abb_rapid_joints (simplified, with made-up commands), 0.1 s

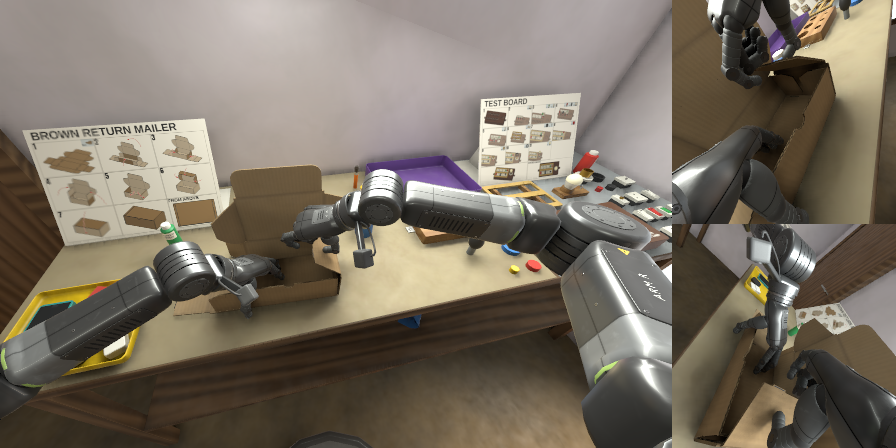R joints 82 45 -80 111 74 -48 -8, 486 -60 111, 26 5 -96, 30 95 13, 31, tips 15 15 107, 16 79 109, 6 44 74, -10 40 66, -22 39 60. L joints 59 39 -67 111 52 -64 28, 457 59 18, -5 -5 -100, -76 65 1, 96, tips 15 8 123, 21 -105 124, 4 -107 125, -13 -106 122, -28 -104 102. Torso joints 250. Base. Camera 112 -20 542, 71 -18 -69, -23 -97 2
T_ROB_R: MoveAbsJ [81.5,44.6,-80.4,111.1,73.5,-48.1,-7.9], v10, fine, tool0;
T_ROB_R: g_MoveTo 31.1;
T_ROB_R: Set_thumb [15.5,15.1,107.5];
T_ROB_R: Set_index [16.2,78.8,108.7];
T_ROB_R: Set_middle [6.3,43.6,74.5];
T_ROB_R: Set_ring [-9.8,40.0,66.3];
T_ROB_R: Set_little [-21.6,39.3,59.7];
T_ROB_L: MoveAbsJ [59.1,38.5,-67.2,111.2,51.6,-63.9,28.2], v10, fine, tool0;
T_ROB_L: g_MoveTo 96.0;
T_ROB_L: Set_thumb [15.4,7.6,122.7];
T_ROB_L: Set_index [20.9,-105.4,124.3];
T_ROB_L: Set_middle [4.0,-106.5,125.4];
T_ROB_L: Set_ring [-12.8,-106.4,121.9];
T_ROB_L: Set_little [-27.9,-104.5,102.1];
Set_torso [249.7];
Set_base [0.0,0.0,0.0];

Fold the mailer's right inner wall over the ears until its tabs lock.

T_ROB_R: MoveAbsJ [81.4,49.0,-79.4,111.8,78.8,-47.5,-15.0], v200, fine, tool0;
T_ROB_R: g_MoveTo 31.2;
T_ROB_R: Set_thumb [15.8,15.2,107.6];
T_ROB_R: Set_middle [6.3,43.8,74.9];
T_ROB_R: Set_ring [-9.9,40.0,66.5];
T_ROB_R: Set_little [-21.0,39.3,60.2];
T_ROB_L: MoveAbsJ [59.3,37.6,-68.4,109.0,54.2,-65.6,27.0], v150, fine, tool0;
T_ROB_L: g_MoveTo 83.4;
T_ROB_L: Set_thumb [15.1,6.3,123.2];
T_ROB_L: Set_index [20.9,-105.5,124.5];
T_ROB_L: Set_middle [6.1,-91.3,128.6];
T_ROB_L: Set_ring [-12.8,-106.4,122.0];
T_ROB_L: Set_little [-27.8,-103.9,102.5];
Set_torso [248.9];
